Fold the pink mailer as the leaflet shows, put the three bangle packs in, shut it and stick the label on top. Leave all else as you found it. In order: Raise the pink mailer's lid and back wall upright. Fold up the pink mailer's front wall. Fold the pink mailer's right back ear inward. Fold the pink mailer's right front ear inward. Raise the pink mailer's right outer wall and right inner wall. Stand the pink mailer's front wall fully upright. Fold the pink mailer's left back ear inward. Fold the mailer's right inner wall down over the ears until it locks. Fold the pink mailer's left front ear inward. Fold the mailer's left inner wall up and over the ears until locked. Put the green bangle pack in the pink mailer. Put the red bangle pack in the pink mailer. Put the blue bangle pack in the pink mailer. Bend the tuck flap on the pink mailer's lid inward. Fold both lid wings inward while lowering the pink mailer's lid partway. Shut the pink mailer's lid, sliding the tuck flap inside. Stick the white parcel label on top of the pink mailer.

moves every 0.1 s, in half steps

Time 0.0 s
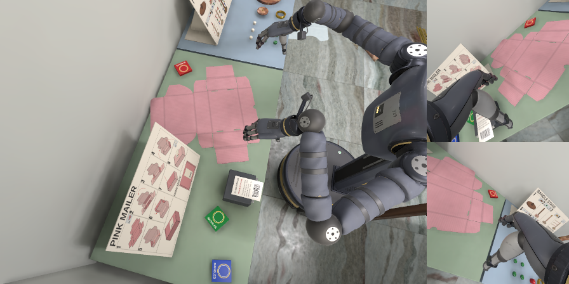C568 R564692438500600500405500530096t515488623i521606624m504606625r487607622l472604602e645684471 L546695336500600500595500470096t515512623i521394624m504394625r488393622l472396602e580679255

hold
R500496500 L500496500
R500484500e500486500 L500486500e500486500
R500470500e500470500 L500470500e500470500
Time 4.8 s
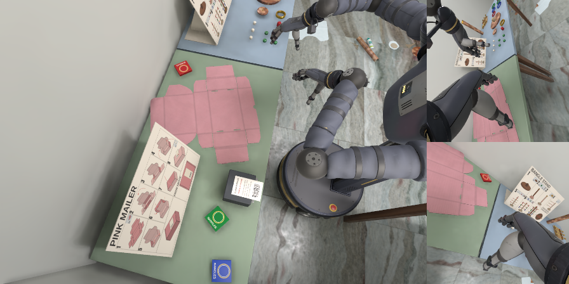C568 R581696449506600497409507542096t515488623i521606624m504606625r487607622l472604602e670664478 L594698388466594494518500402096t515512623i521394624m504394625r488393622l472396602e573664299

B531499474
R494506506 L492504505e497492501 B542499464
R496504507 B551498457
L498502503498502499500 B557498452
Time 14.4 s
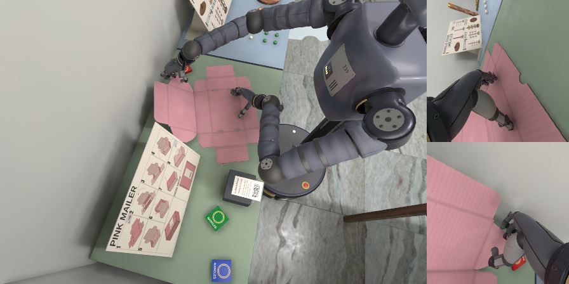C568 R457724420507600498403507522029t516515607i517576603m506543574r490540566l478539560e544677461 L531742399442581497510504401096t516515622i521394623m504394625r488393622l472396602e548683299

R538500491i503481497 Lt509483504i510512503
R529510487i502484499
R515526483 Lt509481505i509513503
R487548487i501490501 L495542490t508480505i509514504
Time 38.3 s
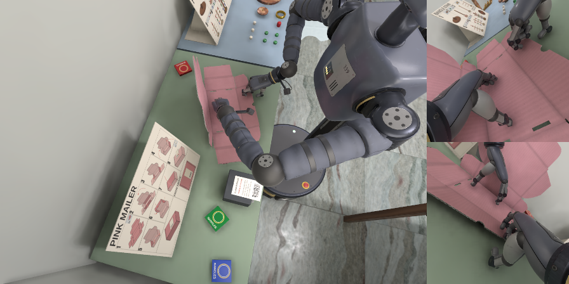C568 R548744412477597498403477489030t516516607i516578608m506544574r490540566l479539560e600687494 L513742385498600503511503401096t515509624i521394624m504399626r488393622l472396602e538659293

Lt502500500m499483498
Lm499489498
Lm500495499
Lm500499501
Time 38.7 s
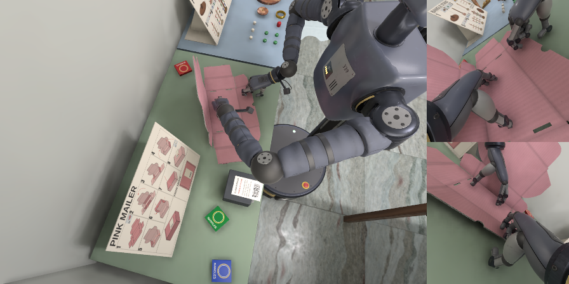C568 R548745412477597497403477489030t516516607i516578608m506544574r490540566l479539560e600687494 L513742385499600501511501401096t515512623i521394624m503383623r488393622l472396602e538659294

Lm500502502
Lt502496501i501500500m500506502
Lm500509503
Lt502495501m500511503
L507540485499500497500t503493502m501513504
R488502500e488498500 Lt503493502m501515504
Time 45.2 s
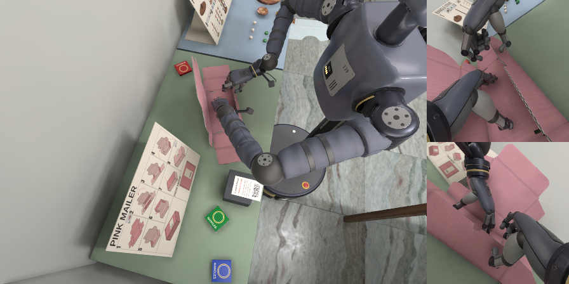C568 R522730408458590487414456473030t515516608i516578608m506544574r490540566l479539560e590681496 L512742385498600503512503401096t516513622i521394624m506396625r488393622l472396602e538660293

R557512511500516496500 Lm502514503
R534514506500512496500 Lm501512503
R510506503 Lm500510503
Lm500508503
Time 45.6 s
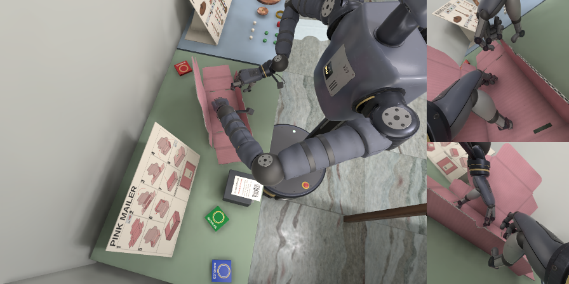C568 R531731410458590491412457480031t516515608i516578608m506544574r490540566l479539560e594682496 L513742385498600503512504401096t515513622i521394624m506399625r488393622l472396602e538660293

R495504501
Lm500506503
Lm500505503
R495506501 Lm500504503
Lm499503503
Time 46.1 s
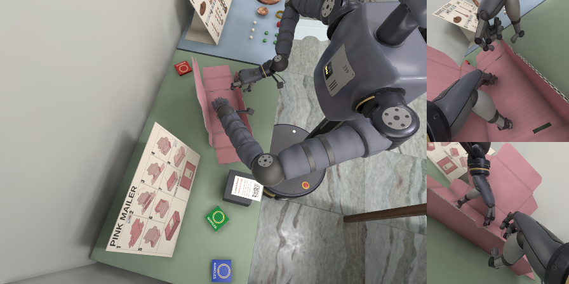C568 R531731410458590491412457480031t516515608i516578608m506544574r490540566l479539560e594682496 L513742385498600504512504401096t515513622i521394624m505399625r488393622l472396602e538660293

Lm499502503
Lm499501503
Lm499500503
Lm499499503
R495504501 Lt501496501m499498502
Lm499497502
Lm499496502
Lt502496501m499495501
Lm499494501
Lm499493501
Lm499492501
Lm499492500
Lt503497501m499491500
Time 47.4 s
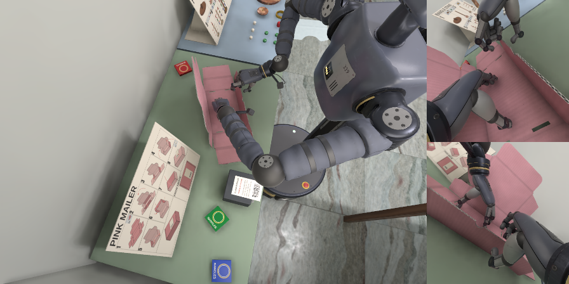C568 R531731410458590491412457480031t516515608i516578608m506544574r490540566l479539560e594682496 L513742385498600504511504401096t514511622i521394624m504398626r488393622l472396602e539660293

Lm499490500
Lm499489500
Lm498489499
Lm498488499
Lm498487499
Lt504497501
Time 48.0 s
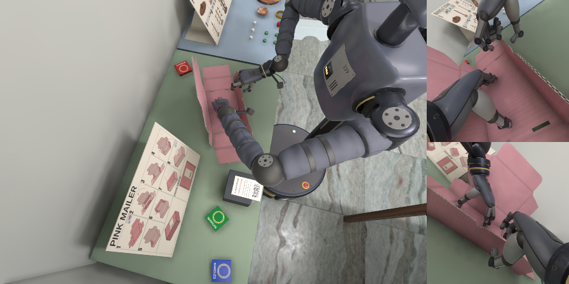C568 R531731410458591491412457480031t516515608i516578608m506544574r490540566l479539560e594682496 L513742385498600502511503401096t514511622i521394624m504391625r488393622l472396602e538659293

Lm499491499
hold
Lt504497501m499498500
Lm499500501
Lm500501501
Lm500502501
Lm500503501
Lm500504502
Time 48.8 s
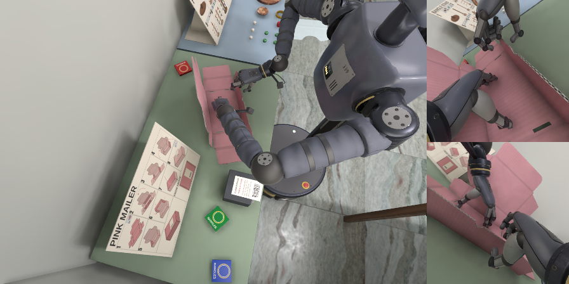C568 R531731410459591491412457480031t516515608i516578608m506544574r490540566l479539560e594682496 L513742385498600502511502401096t515512622i521394624m504388624r488393622l472396602e538659294

Lm500505502
Lm500506503
Lt504496501m500507503
Lm500508503
Lm500509503
Lm500510503
Lm500511503
Lm500512504
Lm500513504
Lm500514504
Lm500515503
Lm500516503
Lm500517503
hold
Lt504495501m501518503
hold
Lm501519503
Lm501520503
hold
Lm501521503
Lm501522503
hold
Lm501523503
hold
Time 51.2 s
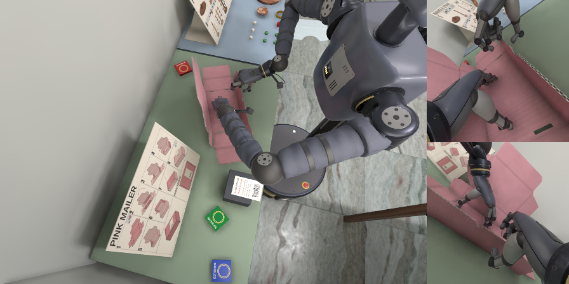C568 R530731410459591491412458480031t516515608i516578608m506544574r490540566l479539560e594682496 L513742386498600503511503401096t515515622i521394624m504391625r488393622l472396602e538660294

Lm501524503
Lm501525503
hold
Lm501526503
hold
Lm501527503
hold
Lm501528503
hold
Lm501528503
Lm501529502
hold
Lm501529502
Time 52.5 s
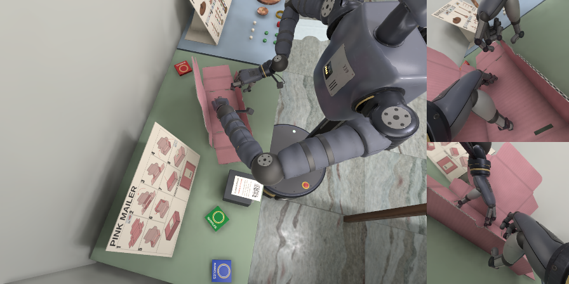C568 R531731410459591491412458480031t516515608i516578608m506544574r490540566l479539560e594682496 L513742386498600504511504401096t515515621i521394624m504394625r488393622l472396602e538660293

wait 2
Lm500523502
Lm500521502
Lm500519502
Lm500517502
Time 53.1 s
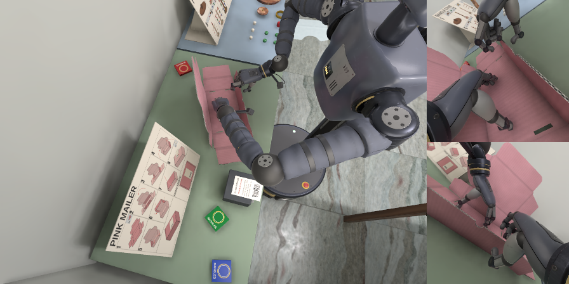C568 R531731410459591491412457480031t516515608i516578608m506544574r490540566l479539560e594682496 L513742386497600504511505401096t515514622i521394624m505400626r488393622l472396602e539660293

Lm500515502
Lm500513503
Lm500512503
Lm499511503
Lm499510503
Lm499508503
Lm499507503
Lm499506503
Lm499505503
Lm499504502
Lm499503502
Lm499502502
Lm499501502
Lm499500502
Lm499499502
Lm499498502
Lm499497502
Lm499496502
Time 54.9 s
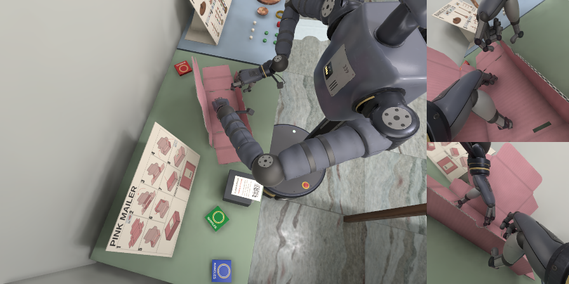C568 R531731410459591491412457480031t516515608i516578608m506544574r490540566l479539560e594682496 L513742385498600504511504401096t515512622i521394624m504398626r488393622l472396602e539660293

Lm499495501
hold
Lm498494501
Lm498493501
hold
Lm498492500
Lm498491500
hold
Lm498490500
hold
Lm498489500
hold
Lm498488499
hold
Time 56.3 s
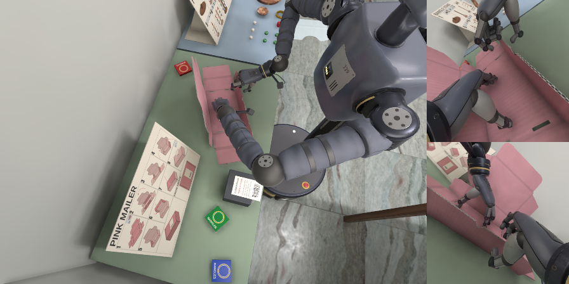C568 R531731410458590491412457480031t516515608i516578608m506544574r490540566l479539560e594682496 L513742385498600503511503401096t515511622i521394624m504396625r488393622l472396602e538660293

Lm497487499
Lm498492500
Lm498495500
Lm499498501
Lm499499501
Lm499501501
Lm500502501
Lm500503501
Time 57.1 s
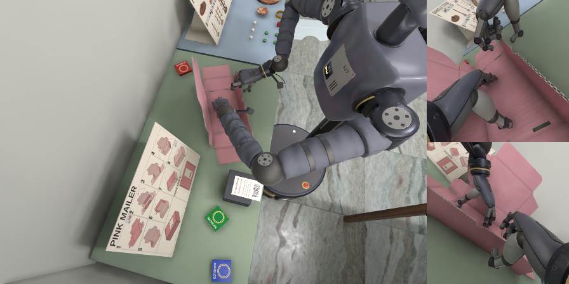C568 R531731410459591491412457480031t516515608i516578608m506544574r490540566l479539560e594682496 L513742385498600502511502401096t515512622i521394624m503388624r488393622l472396602e538659294

Lm500504501
Lm500505502
Lm500506502
Lm500507503
Lm500509503
Lm500510503
Lm500511503
Lm501512504
Lm501512504
Lm501513504
Lm500514504
Lm500515504
Lm501516504
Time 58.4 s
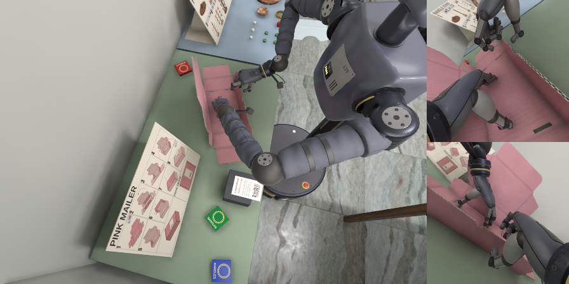C568 R531731410459591491412458480031t516515608i516578608m506544574r490540566l479539560e594682496 L513742385498600502511503401096t515513622i521394624m504389625r488393622l472396602e538660294

R495496501501498498500t499497504i499505507 Lm501517503
R496464507504488493500t500493512i499512517 L509538489m501517503
R494430517507478488500t500484516i500520516 L509536489m501518503
R483428536510472487500t501478510i501517507 L507534488m501519503
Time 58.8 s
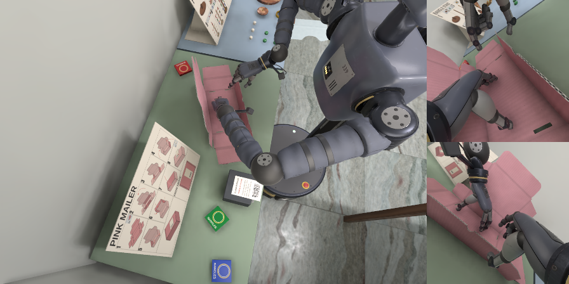C568 R530721413465593490413463468053t516502623i515598625m506544574r490540566l479539560e592674501 L513742385498600503511503401096t515513622i521394624m504390625r488393622l472396602e538660293

R468444553511470486500i501511500 Lm501519503
R453466565509470485500t500491500i500506499 Lm501520503
R444482569507472485500t499495499 Lm501521503
R446490566506476487500 Lm501522503
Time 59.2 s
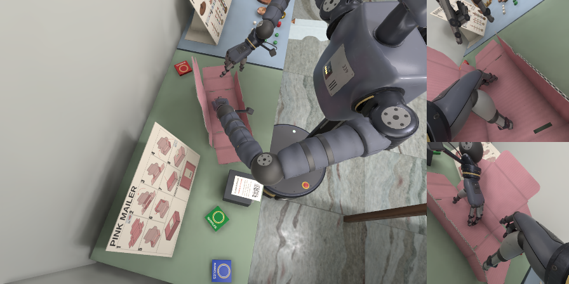C568 R521714427476597491419475447071t515488623i515604624m506544574r490540566l479539560e593651509 L513742385498600503511503401096t515513622i521394624m504390625r488393622l472396602e538660293

R453492558506480490500
R456494553506480490500 Lm501523502
R455498552506480490500 Lm501524502
R453500551506480490500 Lm501524502
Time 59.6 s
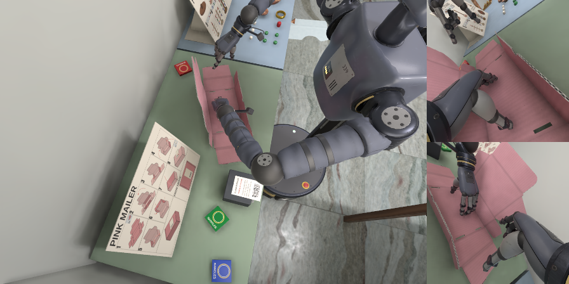C568 R512713438483598492425482436072t515487623i515604624m506544574r490540566l479539560e593646509 L513742385498600503511503401096t515513622i521394624m504392625r488393622l472396602e538660293

R447506550507478488500
R434514547508474486500e448522485
R424524545508470486500e435536477
R419532542510470487500e420544466
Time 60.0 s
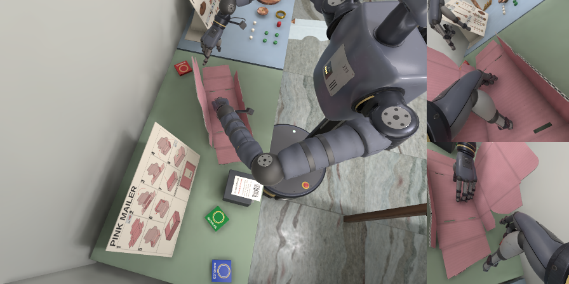C568 R497716450495600497440494421072t515487623i515604624m506544574r490540566l479539560e583651506 L513742385498600503511503401096t515513622i521394624m504398625r488393622l472396602e538660293

R428548534509474489500 Lm501516503
R444564520506484494500 Lm501514503
R462582505502494497500 Lm501513503
R477592495 Lm500512503
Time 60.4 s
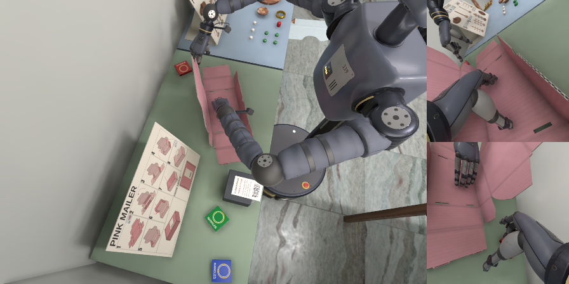C568 R487731452500600499448500414072t515487623i515604624m506544574r490540566l479539560e570661497 L513742385498600504511504401096t516513622i521394624m505398625r488393622l472396602e539660293

R488576493
R496540495502500501500 Lm500511503
Lm500510503
Lm500509503
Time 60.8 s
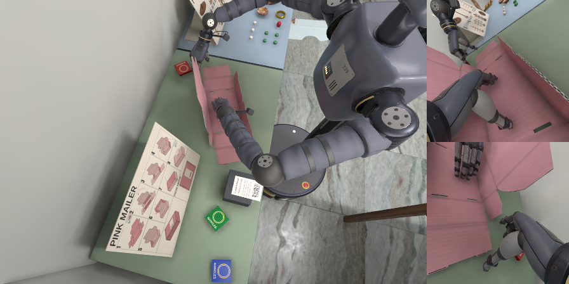C568 R486738451500600500448500414072t515487623i515604624m506544574r490540566l479539560e568666494 L513742385498600504511504401096t516513622i521394624m504398626r488393622l472396602e539660293

Lm500508503
Lm500507502
Lm500506502
hold
Lm500505502
Lm500504502
Lm499503502
hold
Lm499502501
Lm499501501
hold
L507536492m500500502
hold
Lm500499502
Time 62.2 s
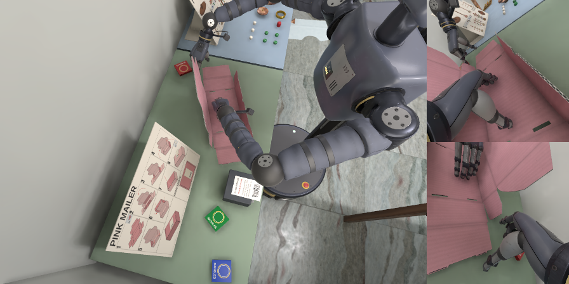C568 R486738452500600500448500415072t515487623i515604624m506544574r490540566l479539560e568666495 L513742385498600503511503401096t515511622i521394624m504396625r488393622l472396602e539660293

hold
Lm499498501
hold
Lm499497501
hold
Lm499496501
hold
Lm499495501
hold
hold
Lm499494501
hold
Lm499493501
hold
R496504502
Lm499492500
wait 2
Lm499491499
hold
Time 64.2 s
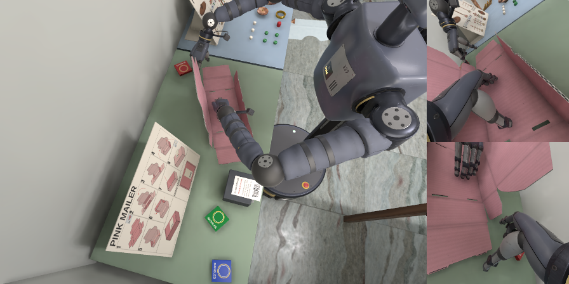C568 R486738452500600500448500415072t515487623i515604624m506544574r490540566l479539560e568666495 L513742384498600503511503401096t515510622i521394624m504394626r488393622l472396602e539660293

Lm499491499
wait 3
Lm500495500
Lm500496500
hold
Lm500497500
Lm499497501
hold
Lm499498501
hold
hold
Lm499499501
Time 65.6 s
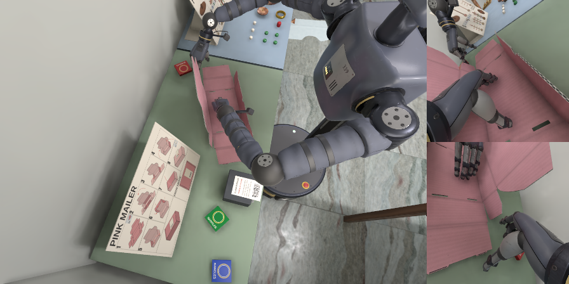C568 R486738452500600500448500415072t515487623i515604624m506544574r490540566l479539560e568666495 L513742385498600502511502401096t515511622i521394624m504392625r488393622l472396602e538659293

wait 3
Lm500500502
hold
R499508486501504498500
R508518456501514498500 Lm500501501
R526518450500516500500
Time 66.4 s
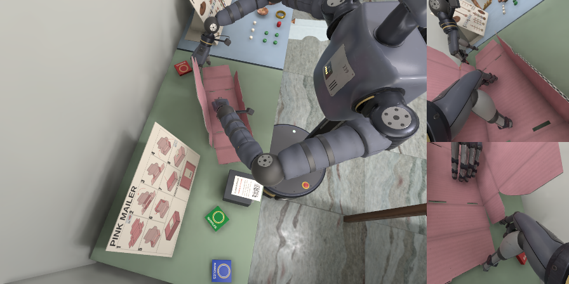C568 R488739447500600501442501418070t515487623i512601625m506544574r490540566l479539560e568666495 L513742385498600503511503401096t515511622i521394624m504393625r488393622l472396602e538659293

R553504478498510499500
R576494487498500499500i504506498e547468535 Lm499501502
R581490474i505509498
R570486454i506512497 L508536491
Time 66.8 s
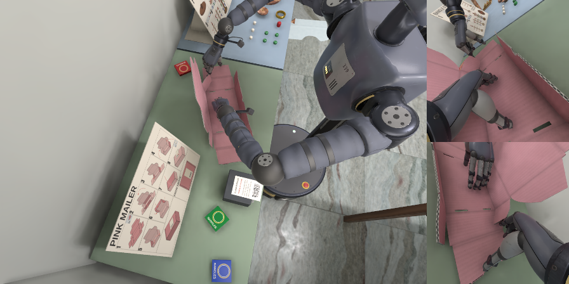C568 R504737443499600500440499420071t515487623i514602625m506544574r490540566l479539560e577660502 L513742385498600503511503401096t515512622i521394624m504393625r488393622l472396602e538660293

R557492444501498498500i505512496
R542498439501506498500i503507497
R525504431501514498500 L506536494
R504506423498518499500
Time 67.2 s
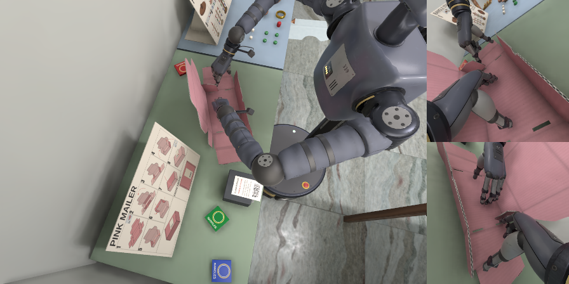C568 R512737429500600500435500424073t515487623i517607623m506544574r490540566l479539560e579660502 L513742385498600503511503401096t515511622i521394624m504393625r488393622l472396602e539659293

R481508423498520499500i501504498
R472508441500518500500i500504498 Lm500502502
R480506471
Ri499505498
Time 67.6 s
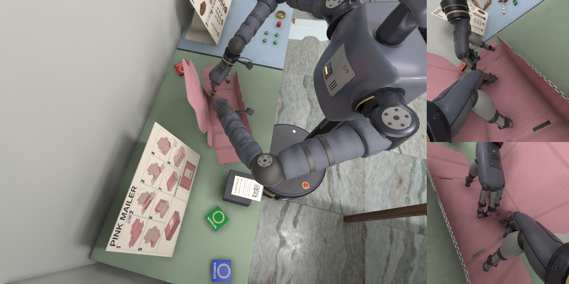C568 R509738419500600500427500431073t515487623i517606624m506544574r490540566l479539560e573668497 L513742385498600503511503401096t515511622i521394624m504393625r488393622l472396602e538659293

Lm499503502
Ri498504498
hold
Ri498500500
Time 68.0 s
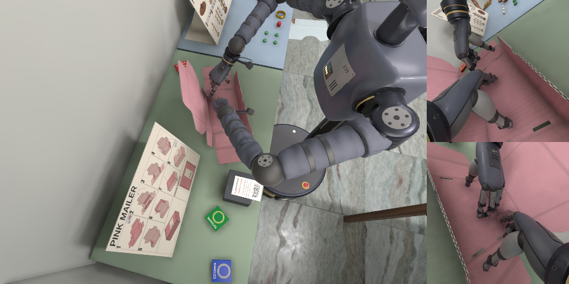C568 R509737419499600500428500431074t515487623i516609622m506544574r490540566l479539560e573668497 L513742385498600503511503401096t515511622i521394624m504393625r488393622l472396602e538660293

hold
Ri499499500
Ri499498501
Ri500499501 Lm500503501
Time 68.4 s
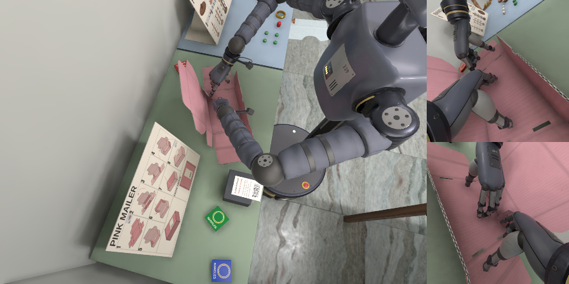C568 R509737419499600500428500431073t515487623i515607623m506544574r490540566l479539560e573668497 L513742385498600503511503401096t515511622i521394624m504393625r488393622l472396602e538660293

Ri500499501
hold
Lm500504502
hold
hold
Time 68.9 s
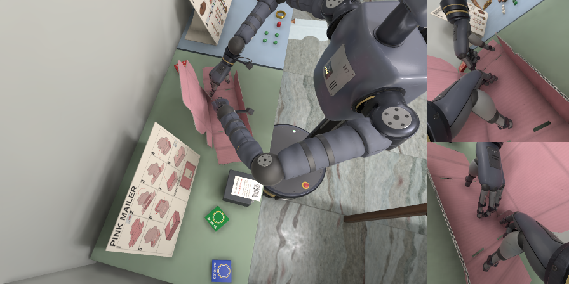C568 R509738419499600500428500431072t515487623i515605624m506544574r490540566l479539560e573668497 L513742385498600502511503401096t515512622i521394624m504393625r488393622l472396602e538659293

R499502509501498498500i501500500
R514498539501490498500
R520496568498480499500
R505498585498478499500 Lm499505503
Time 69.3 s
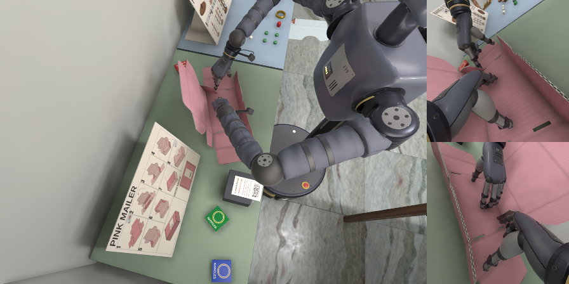C568 R512737429500600500435500424072t515487623i516605624m506544574r490540566l479539560e577662501 L513742385498600502511503401096t515511622i521394624m504393625r488393622l472396602e538659293

R493502589500480500500
R508506587500488500500
R533510585
R554508581
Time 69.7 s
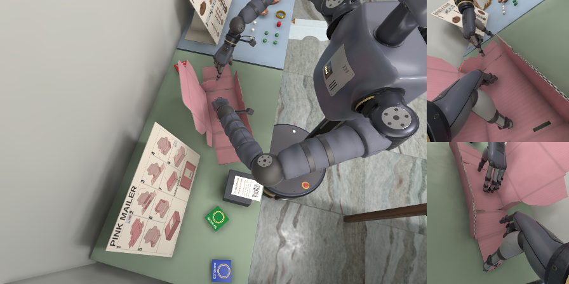C568 R516737448499600500440500420072t515487623i516605624m506544574r490540566l479539560e586654506 L513742385498600503511503401096t515512622i521394624m504393625r488393622l472396602e538660293

R564502572
R575500557
R583502541
R588506513 Lm500505502
